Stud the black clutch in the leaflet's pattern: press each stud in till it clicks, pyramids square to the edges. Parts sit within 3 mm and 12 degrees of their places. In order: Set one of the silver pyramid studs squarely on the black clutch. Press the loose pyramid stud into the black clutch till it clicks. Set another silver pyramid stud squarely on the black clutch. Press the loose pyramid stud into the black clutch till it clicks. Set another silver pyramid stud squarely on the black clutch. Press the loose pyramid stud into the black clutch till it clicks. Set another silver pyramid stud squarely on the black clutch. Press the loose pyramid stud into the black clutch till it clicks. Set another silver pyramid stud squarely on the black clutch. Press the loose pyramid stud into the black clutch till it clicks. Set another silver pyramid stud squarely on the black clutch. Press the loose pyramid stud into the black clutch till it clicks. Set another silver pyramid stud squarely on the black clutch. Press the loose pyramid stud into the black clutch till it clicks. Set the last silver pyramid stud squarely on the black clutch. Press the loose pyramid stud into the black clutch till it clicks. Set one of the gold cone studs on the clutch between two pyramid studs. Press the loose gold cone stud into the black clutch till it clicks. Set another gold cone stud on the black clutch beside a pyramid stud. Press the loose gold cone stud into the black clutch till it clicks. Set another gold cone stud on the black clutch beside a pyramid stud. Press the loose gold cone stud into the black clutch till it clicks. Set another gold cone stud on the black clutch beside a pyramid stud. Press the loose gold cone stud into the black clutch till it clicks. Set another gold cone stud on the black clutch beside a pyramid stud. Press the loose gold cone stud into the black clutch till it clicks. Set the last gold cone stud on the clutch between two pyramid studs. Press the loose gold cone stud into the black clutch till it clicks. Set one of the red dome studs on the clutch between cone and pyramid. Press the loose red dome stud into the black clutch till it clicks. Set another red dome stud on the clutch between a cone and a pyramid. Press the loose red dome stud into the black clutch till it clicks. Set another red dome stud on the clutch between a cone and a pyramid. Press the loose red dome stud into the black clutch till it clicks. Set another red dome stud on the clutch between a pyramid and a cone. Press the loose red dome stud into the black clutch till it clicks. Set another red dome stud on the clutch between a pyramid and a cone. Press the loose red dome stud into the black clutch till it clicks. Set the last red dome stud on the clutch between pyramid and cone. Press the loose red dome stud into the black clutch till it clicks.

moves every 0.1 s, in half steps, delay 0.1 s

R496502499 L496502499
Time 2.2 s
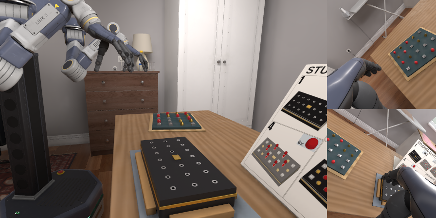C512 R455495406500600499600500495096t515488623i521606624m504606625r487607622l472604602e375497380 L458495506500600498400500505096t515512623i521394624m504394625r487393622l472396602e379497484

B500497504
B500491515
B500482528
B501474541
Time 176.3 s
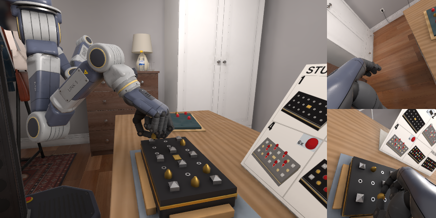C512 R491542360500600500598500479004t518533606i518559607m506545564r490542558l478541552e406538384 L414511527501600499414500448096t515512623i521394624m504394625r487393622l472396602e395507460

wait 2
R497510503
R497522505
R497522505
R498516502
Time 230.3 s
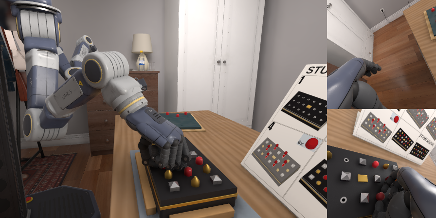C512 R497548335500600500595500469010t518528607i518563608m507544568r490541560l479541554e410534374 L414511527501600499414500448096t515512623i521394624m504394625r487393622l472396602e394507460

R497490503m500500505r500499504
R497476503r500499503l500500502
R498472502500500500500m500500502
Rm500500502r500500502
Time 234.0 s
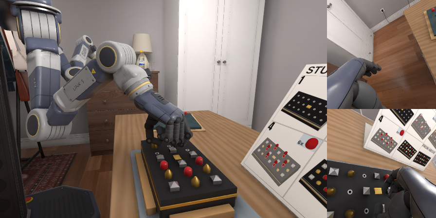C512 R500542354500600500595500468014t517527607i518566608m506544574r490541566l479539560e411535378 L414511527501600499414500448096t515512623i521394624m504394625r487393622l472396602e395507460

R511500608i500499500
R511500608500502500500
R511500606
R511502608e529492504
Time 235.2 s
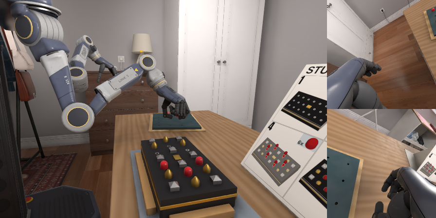C512 R509545426500600500595500467012t517528607i518566608m506544574r490541566l479539560e429532392 L414511527501600499414500448096t515512623i521394624m504394625r487393622l472396602e394507460

R511510606
R511510606502502500500
R511510606
R510510604
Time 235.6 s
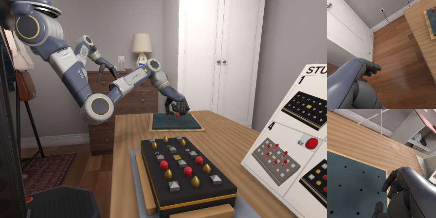C512 R513547449500600500594500467012t517528607i518566608m506544574r490541566l479539560e440526402 L414511527501600499414500448096t515512623i521394624m504394625r487393622l472396602e394507460

R510512604
R508512594
R507512580
R505512560
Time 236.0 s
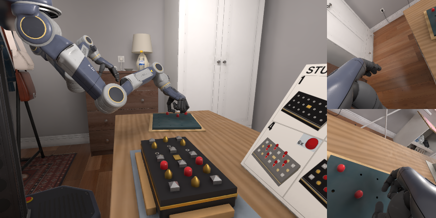C512 R515550470500600500594500466012t517528607i518566608m506544574r490541566l479539560e446519416 L414511527501600499414500448096t515512623i521394624m504394625r487393622l472396602e394507460

R500510539
R498506521
hold
hold
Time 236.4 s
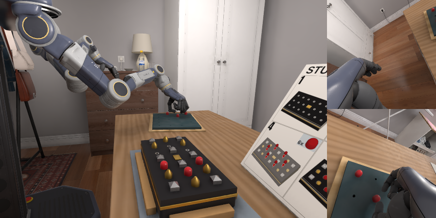C512 R516552476500600500594500467012t517528607i518566608m506544574r490541566l479539560e447517420 L414511527501600499414500448096t515512623i521394624m504394625r487393622l472396602e394507459

hold
hold
R498514500
R498526500e506494501
R496526501
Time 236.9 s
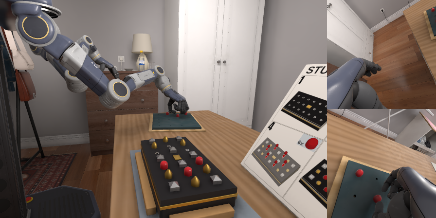C512 R516555476500600500594500467012t517528607i518566608m506544574r490541566l479539560e447518420 L414511527501600499414500448096t515512623i521394624m504394625r487393622l472396602e394507459

R496518499
R496510499
hold
hold
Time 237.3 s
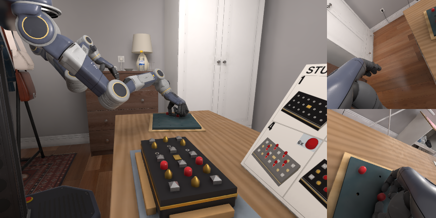C512 R516557476500600500594500467012t517528607i518566607m506544574r490541566l479539560e447518419 L414511527501600499414500448096t515512623i521394624m504394625r487393622l472396602e394507459

Rt500504499i500496500
Ri500495500
Rt500504500
Rt500503500i500496500
Ri500496500
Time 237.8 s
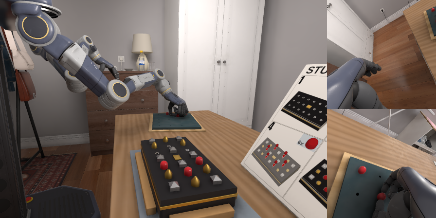C512 R516557476500600500594500467006t517532606i518561607m506543574r490541566l479539560e447518419 L414511527501600499414500448096t515512623i521394624m504394625r487393622l472396602e394507459

Rt500502500i500496501
Rt500499500i500499500
Rt500501499i500498499m500500498r500500499l500500498
R496502501t501502498i501498498m500500497r500500497
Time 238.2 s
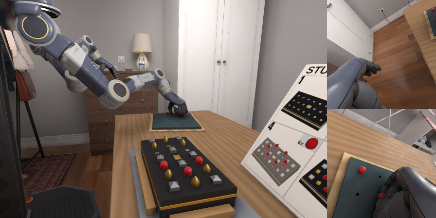C512 R516557476500600500594500467005t517532606i518560608m506543574r490541566l479539560e447518419 L414511527501600499414500448096t515512623i521394624m504394625r487393622l472396602e394507459

R496492501t501504498i501496498m500500497l501500497
R496478499m500500497r500500497
R496460491i500496499m500500497r500500497l501501498
R497452476m500500497l500500498
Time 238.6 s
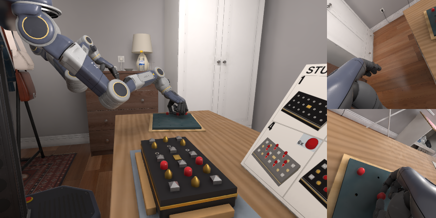C512 R516554476500600500594500467003t518533606i519559607m506544570r490540563l479540557e447518419 L414511527501600499414500448096t515512623i521394624m504394625r487393622l472396602e394507459

R496464446m500500497r500500497l500500498
R494482415m500500497l500500498
R494490397498502500500
R493488393m500501498r500501498l500501498e482522434
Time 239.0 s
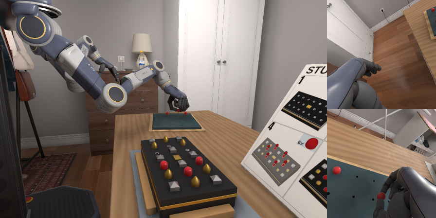C512 R516547458500600500594500466003t518533606i518559608m506544566r490540559l478540554e444523408 L414511527501600499414500448096t515512623i521394624m504394625r487393622l472396602e394507459

R493488393e478520435
R494490395e473520442
R494490395e471518449
R493490393m500500499r500502499e471514453
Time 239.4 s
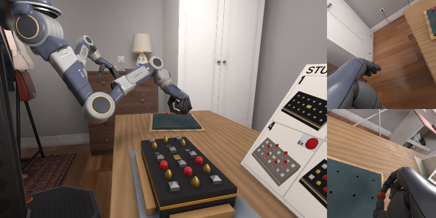C512 R515544435500600500594500466004t518533606i518559608m506545565r490541558l478541553e437528395 L414511527501600499414500448096t515512623i521394624m504394625r487393622l472396602e394507460

R493490393e472510457
R494490395
R494488395
R494490395
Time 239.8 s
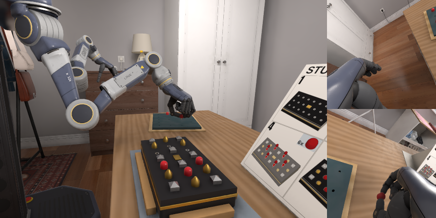C512 R514542411500600500594500466004t518533606i518559608m506545564r490543557l478541552e429531387 L414511527501600499414500448096t515512623i521394624m504394625r487393622l472396602e394507460

R494490395
R493492393
R493492393e491494467
R493494393e494490464
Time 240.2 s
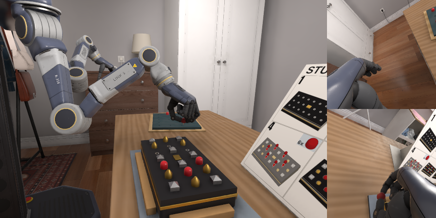C512 R513540387500600500594500466004t518533606i518559608m506545564r490543557l478541552e423532381 L414511527501600499414500448096t515512623i521394624m504394625r487393622l472396602e394507460

R494494395e499488467
R493498399e502488471
R494504413e503490475
R495510429e504490479
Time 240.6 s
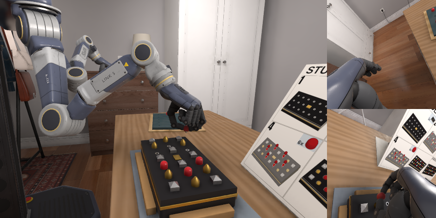C512 R513539367500600500594500466004t518533606i518559608m506545564r490543557l478541552e421531376 L414511527501600499414500448096t515512623i521394624m504394625r487393622l472396602e394507460

R496510452
R496510470
R496506489t499502499i501496497
R496502499500502500500
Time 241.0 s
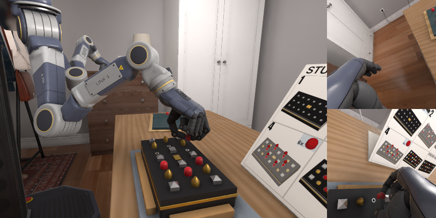C512 R512542357500600500594500466004t518533606i518559608m506545564r490543557l478541552e420531373 L414511527501600499414500448096t515512623i521394624m504394625r487393622l472396602e394507460

hold
hold
hold
R496510501
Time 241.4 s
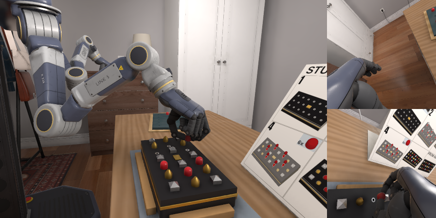C512 R512542357500600500594500465004t517533606i518559607m506545564r490543557l478541552e420531374 L414511527501600499414500448096t515512623i521394624m504394625r487393622l472396602e394507460

R496520501
R496522501
R496516501
R496512501
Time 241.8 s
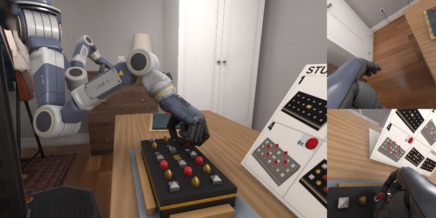C512 R512546357500600500594500465004t517533606i518559607m506545564r490543557l478541552e418532375 L414511527501600499414500448096t515512623i521394624m504394625r487393622l472396602e394507460

R496510501
R496508501
R496508501
hold
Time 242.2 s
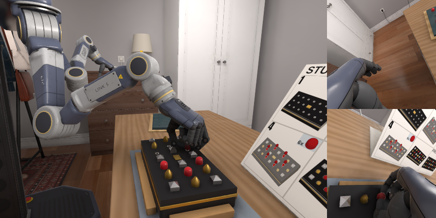C512 R512548357500600500594500465004t517533606i518559607m506545564r490543557l478541552e417533376 L414511527501600499414500448096t515512623i521394624m504394625r487393622l472396602e394507460

R496502501
hold
hold
Ri500497499
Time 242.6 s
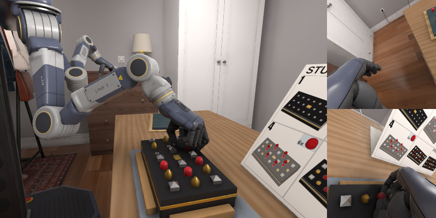C512 R512548357500600500594500465004t517533606i518559607m506545564r490543557l478541552e417533376 L414511527501600499414500448096t515512623i521394624m504394625r487393622l472396602e394507460

Rt500501500i500499500
Rt500499500i500501500
Rt500497500i500502500
Rt500496501i500503500
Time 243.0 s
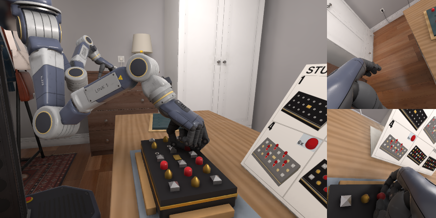C512 R512548357500600500594500465005t517533606i518560607m506545564r490543557l478541552e417533376 L414511527501600499414500448096t515512623i521394624m504394625r487393622l472396602e394507460

Rt500497501
Rt500499500i500502500m500499503r500500502l500500502
Ri499502500m500499506l501498503
R497498503m500500506r500497504l501497503
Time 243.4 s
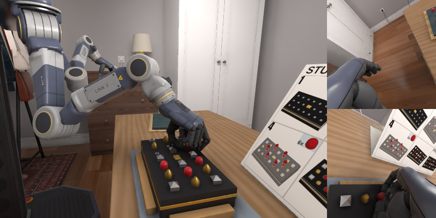C512 R512548357500600500594500465009t517529607i518563607m506544566r490543558l478541553e417533376 L414511527501600499414500448096t515512623i521394624m504394625r487393622l472396602e394507460

R498484500m500500506r500499503l501498503
R498470500m500500504
R498478500r500500502l500500502
Rm500500502r500500502
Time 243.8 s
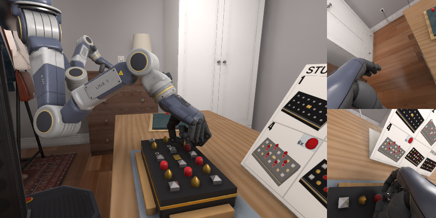C512 R512544357500600500594500465009t517530606i518564608m506543573r490541562l479538557e419532375 L414511527501600499414500448096t515512623i521394624m504394625r487393622l472396602e394507460

R496500501l500500502
Rr500500502
Rt500504500i500496500r500499503l500501502
Rt500505500i500495500
hold
Ri500495500
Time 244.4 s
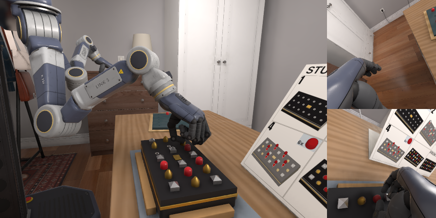C512 R512544357500600500594500465004t517533606i518561608m506543574r490540566l478539560e419532375 L414511527501600499414500448096t515512623i521394624m504394625r487393622l472396602e394507460

Rt500501500i500495500
Rt500501500i500495500
Rt500502500i501495500
Rt500503500i501495500
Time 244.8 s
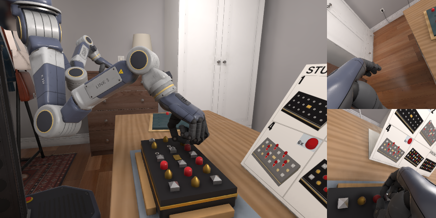C512 R512544357500600500594500465000t517535606i519556608m506543574r490540566l478539560e419532375 L414511527501600499414500448096t515512623i521394624m504394625r487393622l472396602e394507460

Rt500503500
Rt500503500
Rt500504500
R496506501t500504500
